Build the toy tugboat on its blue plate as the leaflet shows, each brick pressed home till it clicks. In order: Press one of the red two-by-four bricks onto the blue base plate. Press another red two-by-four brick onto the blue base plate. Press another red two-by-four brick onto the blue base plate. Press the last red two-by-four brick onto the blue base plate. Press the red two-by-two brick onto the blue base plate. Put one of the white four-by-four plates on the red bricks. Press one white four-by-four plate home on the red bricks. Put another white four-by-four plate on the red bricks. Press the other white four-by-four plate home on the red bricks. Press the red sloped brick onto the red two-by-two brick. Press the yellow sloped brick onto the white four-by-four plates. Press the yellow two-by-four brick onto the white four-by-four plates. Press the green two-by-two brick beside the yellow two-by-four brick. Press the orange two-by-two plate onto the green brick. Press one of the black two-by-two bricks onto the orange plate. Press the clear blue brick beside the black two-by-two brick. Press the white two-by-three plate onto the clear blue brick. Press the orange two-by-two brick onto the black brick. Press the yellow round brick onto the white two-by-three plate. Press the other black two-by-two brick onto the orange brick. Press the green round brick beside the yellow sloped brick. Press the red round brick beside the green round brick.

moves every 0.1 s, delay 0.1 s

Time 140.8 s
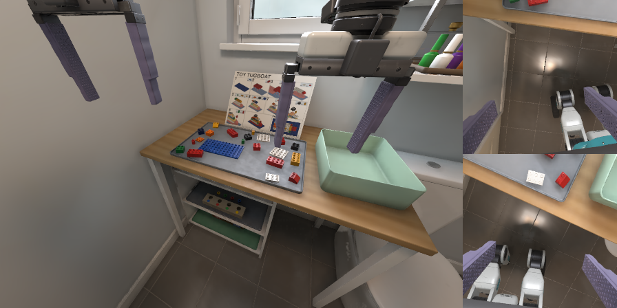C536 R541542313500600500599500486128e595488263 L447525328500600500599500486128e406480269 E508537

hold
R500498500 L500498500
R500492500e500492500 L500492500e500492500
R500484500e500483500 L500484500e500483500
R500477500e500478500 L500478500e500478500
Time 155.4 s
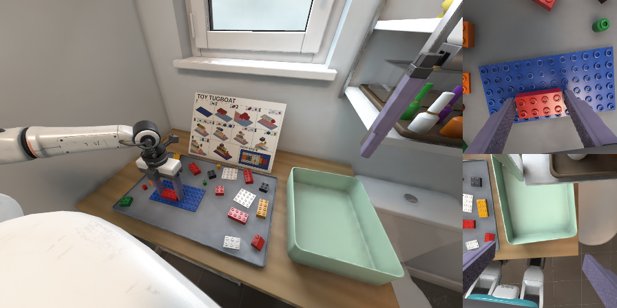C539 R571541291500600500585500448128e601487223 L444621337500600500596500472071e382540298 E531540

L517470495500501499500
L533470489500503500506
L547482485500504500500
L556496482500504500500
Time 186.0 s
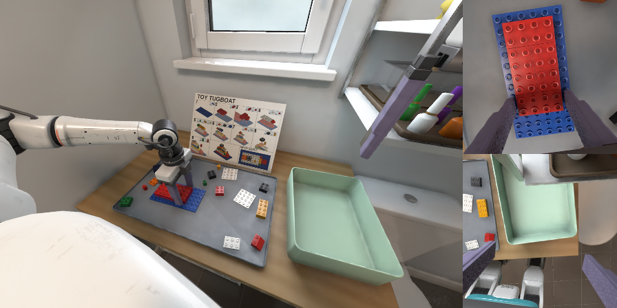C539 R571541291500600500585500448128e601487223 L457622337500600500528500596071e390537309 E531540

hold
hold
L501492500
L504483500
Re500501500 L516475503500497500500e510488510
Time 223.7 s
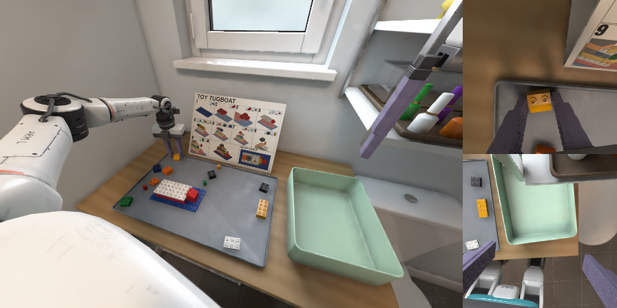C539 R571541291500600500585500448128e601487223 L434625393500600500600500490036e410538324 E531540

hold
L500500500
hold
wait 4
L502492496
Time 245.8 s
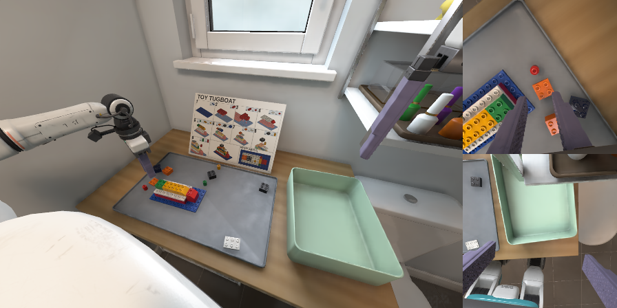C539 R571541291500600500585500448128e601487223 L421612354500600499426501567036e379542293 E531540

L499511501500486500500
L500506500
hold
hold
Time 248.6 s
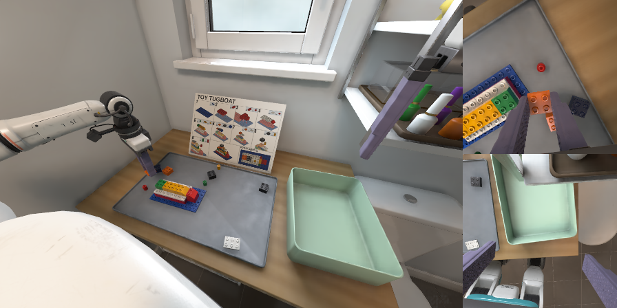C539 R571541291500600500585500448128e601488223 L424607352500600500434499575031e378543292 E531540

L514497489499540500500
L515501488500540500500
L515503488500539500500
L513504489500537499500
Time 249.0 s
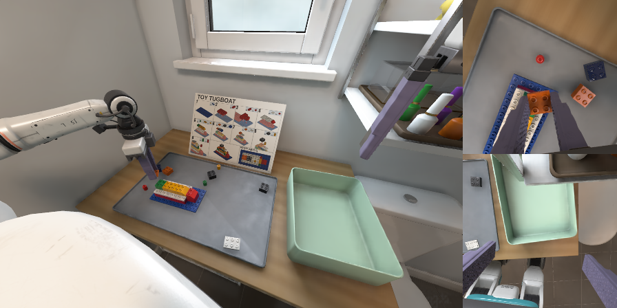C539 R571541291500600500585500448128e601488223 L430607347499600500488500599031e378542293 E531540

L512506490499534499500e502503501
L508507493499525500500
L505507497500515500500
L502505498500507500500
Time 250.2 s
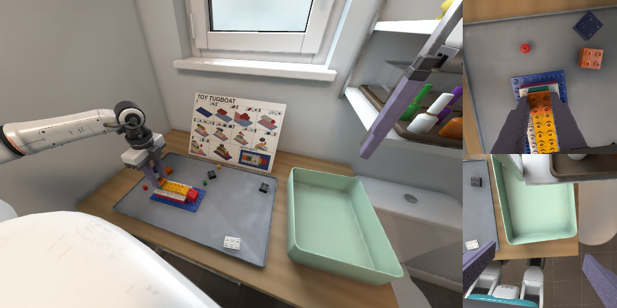C539 R571541291500600500585500448128e601487223 L434613344500600500529500596031e379542294 E531540

L500502500
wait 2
L500504500
L500507500
hold
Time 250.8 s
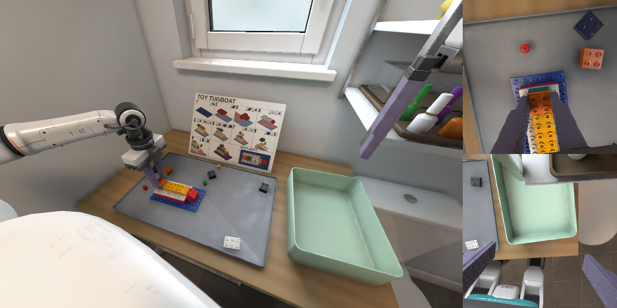C539 R571541291500600500585500448128e601488224 L434614344500600500529500596031e379542294 E531540

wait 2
L500502500
L500500500500500500510
L500500500500500500509
hold
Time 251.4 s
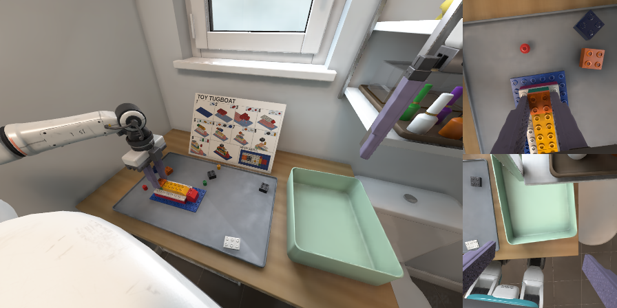C539 R571541291500600500585500448128e601487223 L434614344500600500529500596031e379542293 E531540

hold
hold
hold
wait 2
L501490501
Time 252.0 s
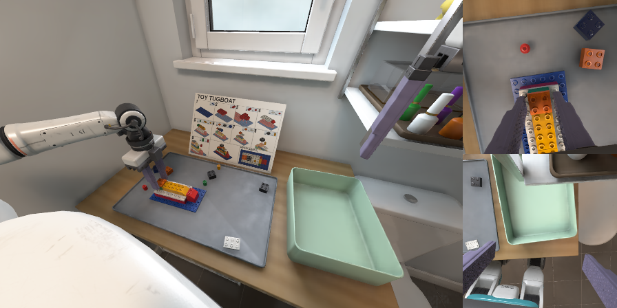C539 R571541291500600500585500448128e601487223 L434614344500600500529500596040e379542294 E531540

L505480502500499500500
L521474509500494500500
L538476517500488500506
L549488523500482500500
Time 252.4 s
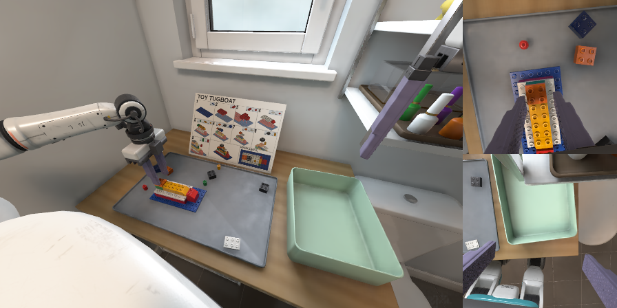C539 R571541291500600500585500448128e601487223 L438607346500600500525500597040e381540297 E531540

L554502525500478500500
L556510525500476500500e546479542
L555513525500476499500e549483537
L550518523501477499500e545491529
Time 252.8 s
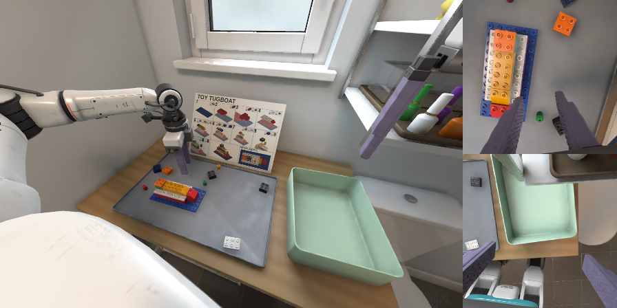C539 R571541291500600500585500448128e601487223 L464606357499600499489501599046e404529320 E531540

L541523519501479499500e541499523
L526523512501485499500
L511519505501492499500
L502511502
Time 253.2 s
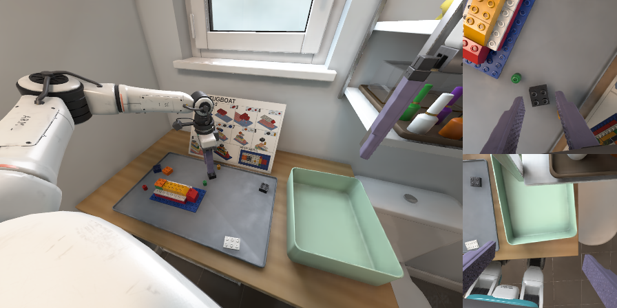C539 R571541291500600500585500448128e601487223 L479614364499600499465500594046e416529327 E531540

L500504501500499500500
hold
hold
L500507499
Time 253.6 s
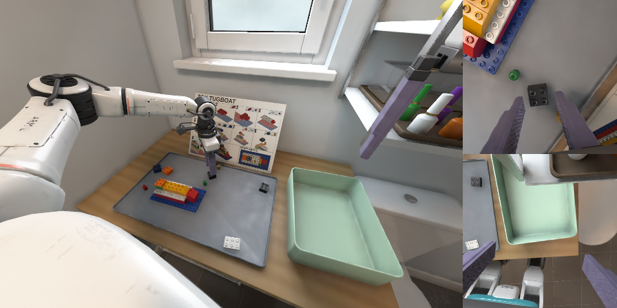C539 R571541291500600500585500448128e601487223 L479617365499600500462500592046e417530328 E531540

L501513498
L500516499500501500500
L500516500
L500512500
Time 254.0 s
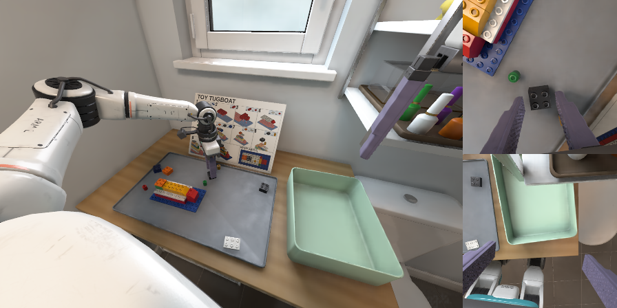C539 R571541291500600500585500448128e601487223 L480622364500600500463500593046e418532328 E531540

L500507500
hold
hold
L500500500500500500473
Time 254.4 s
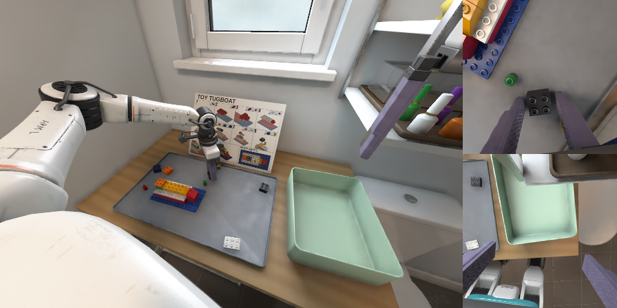C539 R571541291500600500585500448128e601487223 L480625364500600500463500593046e419533329 E531540

hold
hold
hold
hold
hold
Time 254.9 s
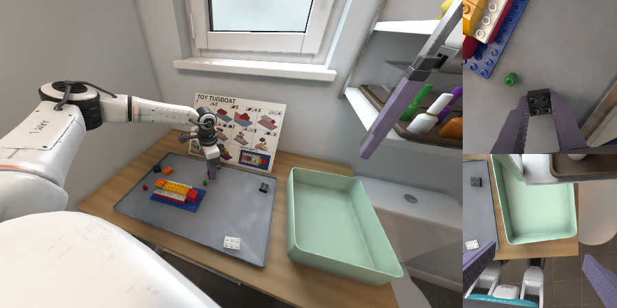C539 R571541291500600500585500448128e601487223 L480625364500600500463500593031e419533329 E531540

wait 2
L500491499
L498480498
L492465495500501500500
L484456491500503500500
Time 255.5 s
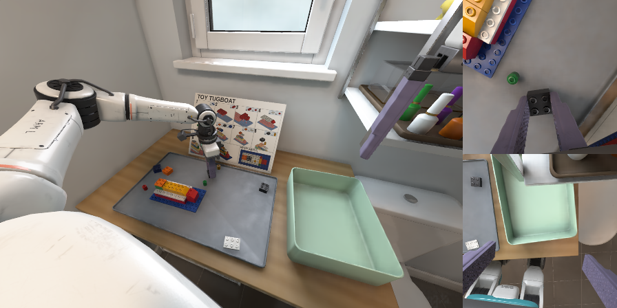C539 R571541291500600500585500448128e601487223 L479621364500600500463500593030e417531328 E531540

L471462482500513500500
L458475475499523500500
L451488471499528500500
L450498470499528501500
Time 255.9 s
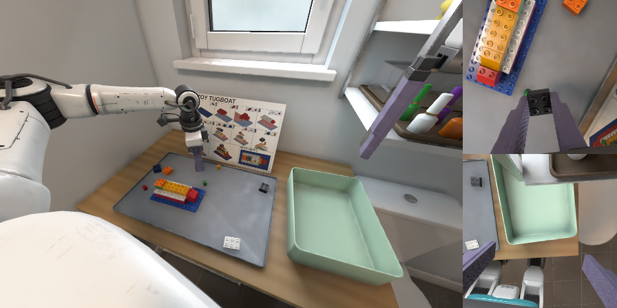C539 R571541291500600500585500448128e601488223 L467605357501600501481500598030e402529319 E531540

L453504471499526501500
L458506475499524501500
L470508482500517501500
L483509489500509501500
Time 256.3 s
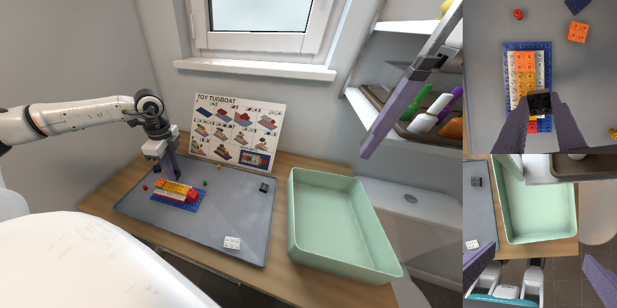C539 R571541291500600500585500448128e601488223 L447606344501600500520500598030e385537302 E531540

L493506495499504501500
L498502499
hold
hold
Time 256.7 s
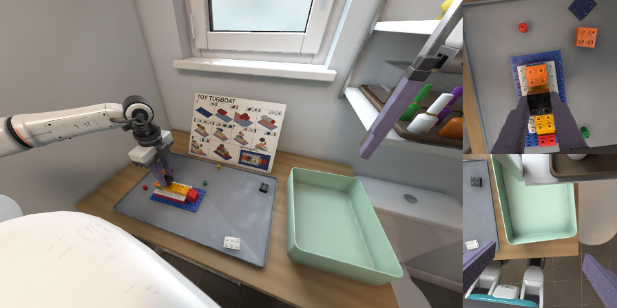C539 R571541291500600500585500448128e601487223 L443608342500600500528500596030e382539298 E531540

L499504500
L499508500
L499508500
L499505501
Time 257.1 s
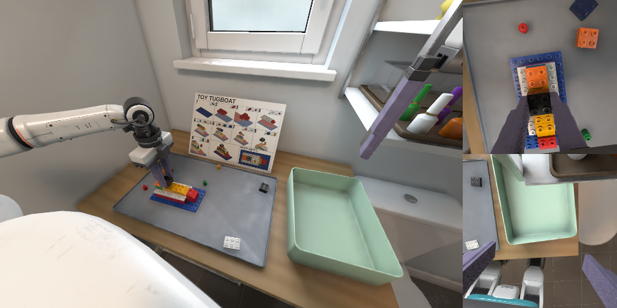C539 R571541291500600500585500448128e601487223 L442610341500600500528501596030e382539298 E531540

L499503501
L500503500
hold
hold
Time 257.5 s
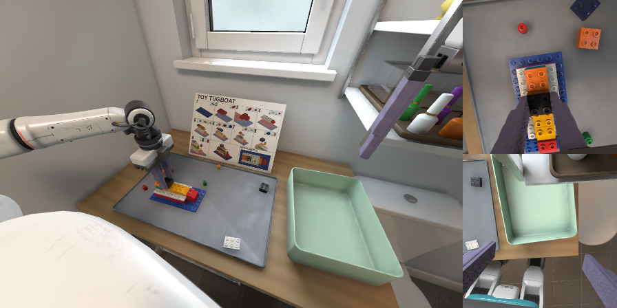C539 R571541291500600500585500448128e601487223 L442611342500600500528500596030e381540298 E531540

L500504500
L500507500
L500507500
hold
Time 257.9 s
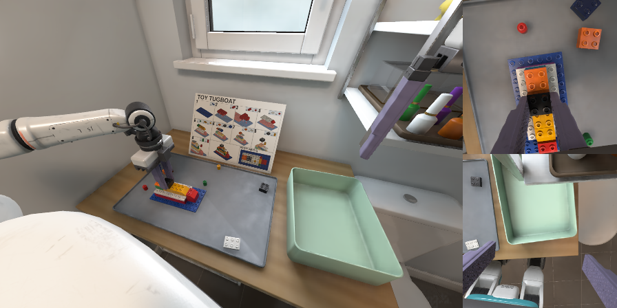C539 R571541291500600500585500448128e601488224 L442612342500600500528500596030e381540298 E531540

hold
L500502500
L500500500500500499510
L500500500500500499509
hold
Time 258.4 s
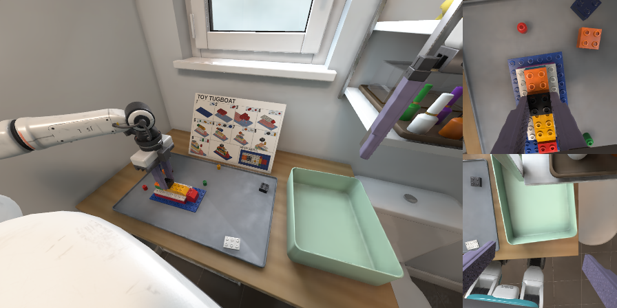C539 R571541291500600500585500448128e601487223 L442612342500600500528500596030e381540298 E531540

hold
hold
hold
hold
hold
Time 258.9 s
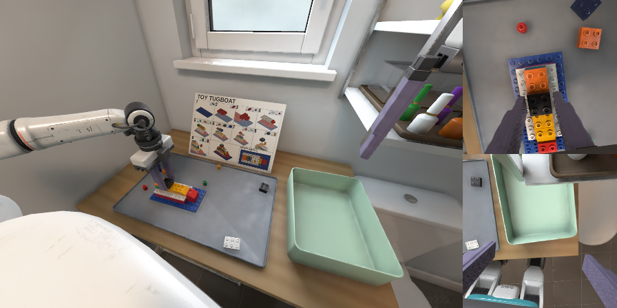C539 R571541291500600500585500448128e601487223 L442612342500600500528500596039e381540298 E531540

L500488500
L498477503500499500500
L487477517500491500500
L474485533500482500506
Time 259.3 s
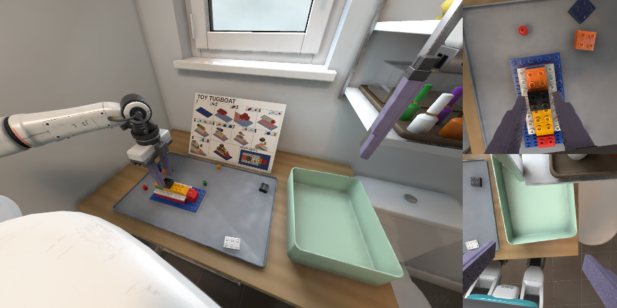C539 R571541291500600500585500448128e601487223 L440605345500600500523500597039e381539298 E531540

L465502544500474500500
L462517547500470501500
L462524547500470501500
L466524543501473501500
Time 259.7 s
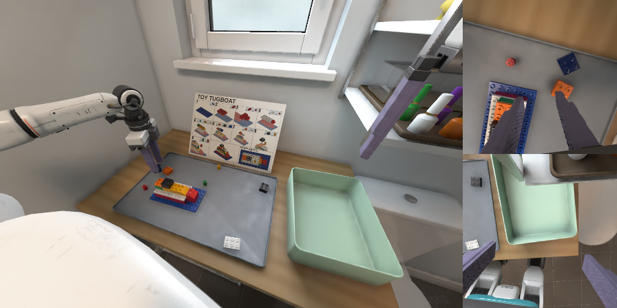C539 R571541291500600500585500448128e601487223 L424610364500600499482501598045e384538301 E531540

L476522530501480501500
L486518517501488501500
L494510508501494500500
hold
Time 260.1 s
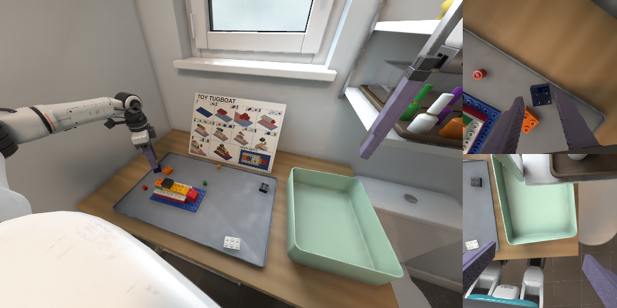C539 R571541291500600500585500448128e601487223 L417617373500600499461501592045e387538306 E531540

hold
hold
L501506500
L502512499
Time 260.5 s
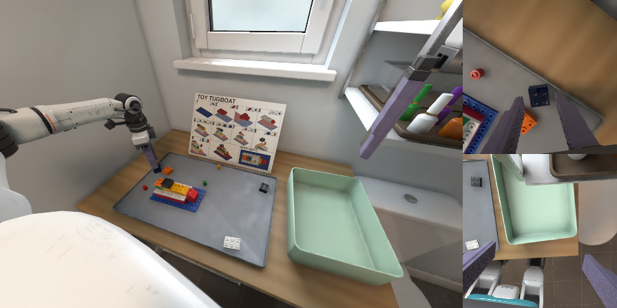C539 R571541291500600500585500448128e601487223 L417618373500600500461500592045e387538306 E531540

L501514499500501500500
L501513500
L500510501
L500506500
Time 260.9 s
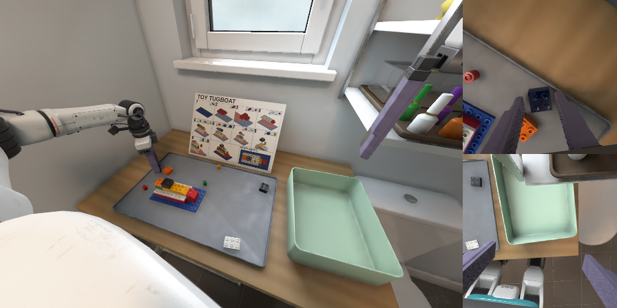C539 R571541291500600500585500448128e601487223 L417623373500600500462500592045e387538306 E531540

L500503500
hold
hold
L500500500500500500473
hold
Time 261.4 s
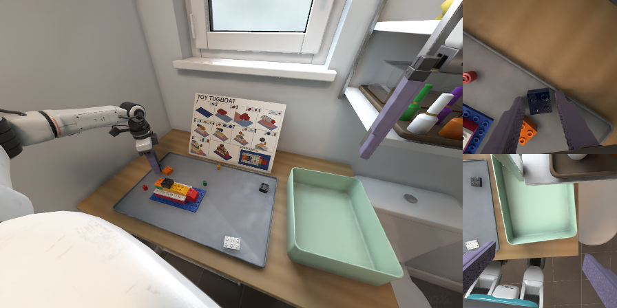C539 R571541291500600500585500448128e601487223 L417624373500600500462500592045e388538307 E531540

hold
hold
hold
hold
L501490499
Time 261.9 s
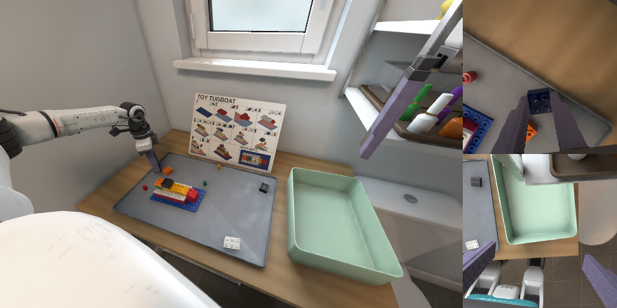C539 R571541291500600500585500448128e601487223 L417624373500600500462500592030e388538307 E531540

L502477498
L508463492500502500500
L515455484500506500500
L526461473500514501500
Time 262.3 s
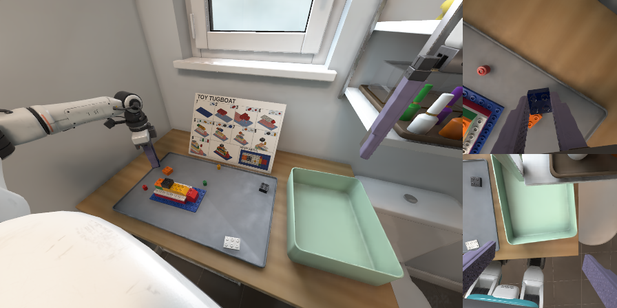C539 R571541291500600500585500448128e601487223 L420612371501600500464500593030e386538304 E531540

L536473463499523501500
L541486457499527500500
L542495455499527499500
L541500456498526499500
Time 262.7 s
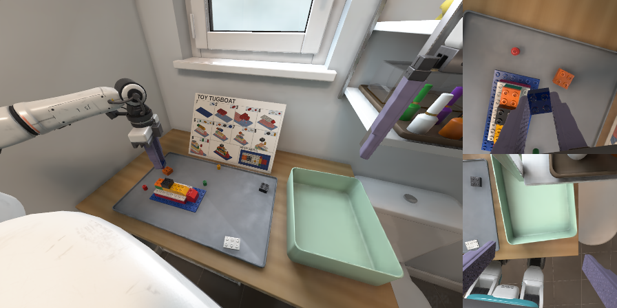C539 R571541291500600500585500448128e601487223 L437602352500600501502499600030e383538300 E531540

L538503461498524500500
L528506472499517500500
L517508483499510499500
L507506492
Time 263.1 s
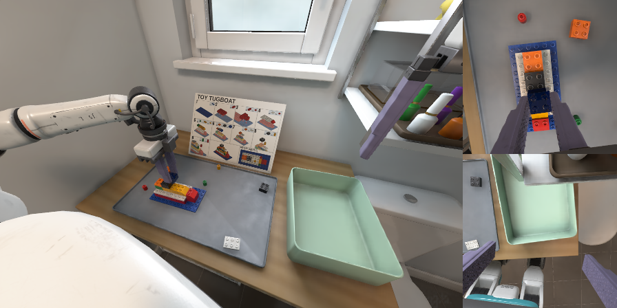C539 R571541291500600500585500448128e601487223 L450603340500600501528500596030e384538302 E531540

L502503497
hold
hold
L500504501
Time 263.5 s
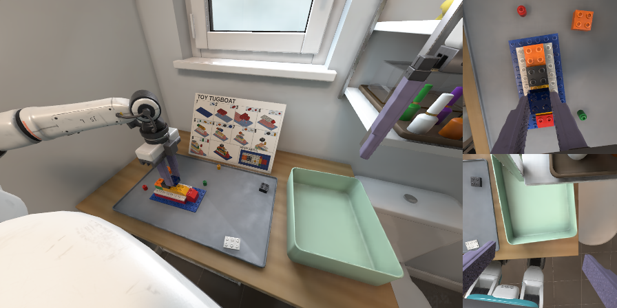C539 R571541291500600500585500448128e601487223 L450604339500600500528500596030e384538302 E531540

L499509502
L499511501
L500510500
L500507500
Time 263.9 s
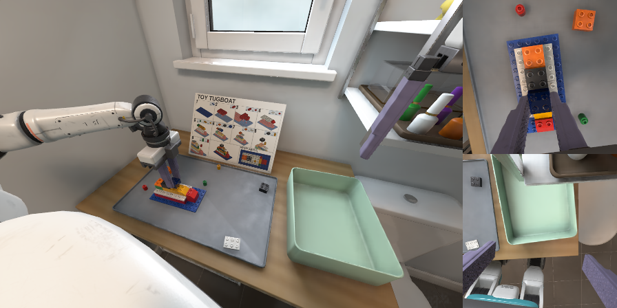C539 R571541291500600500585500448128e601487223 L450608339500600500528500596030e385538302 E531540

L500505500
L500504500
L500503500
L500502500
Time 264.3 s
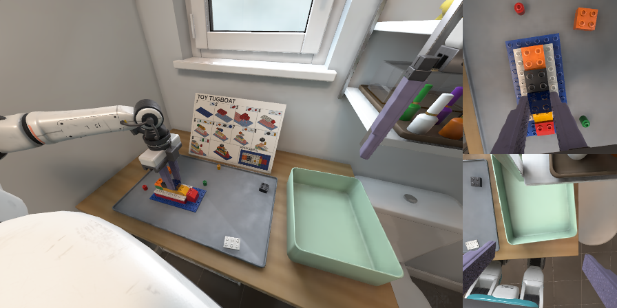C539 R571541291500600500585500448128e601487223 L450610340500600500528500596030e385538303 E531540

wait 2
L500505500
L500507500
hold
L500505500
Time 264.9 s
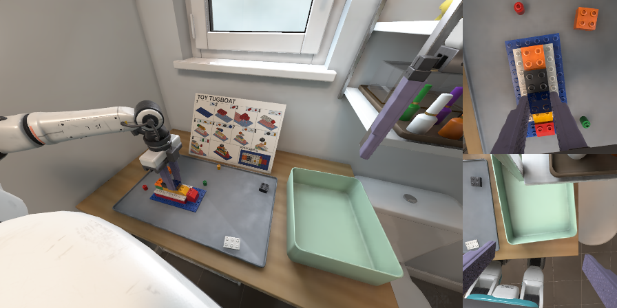C539 R571541291500600500585500448128e601488224 L450611340500600500528500596030e385538303 E531540

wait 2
L500502500
L500500500500500500510
L500500500500500500509
hold
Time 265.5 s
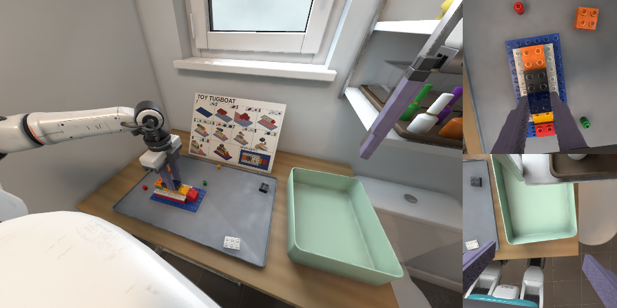C539 R571541291500600500585500448128e601487223 L450611339500600500528500596030e385538302 E531540

hold
hold
hold
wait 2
L501489499
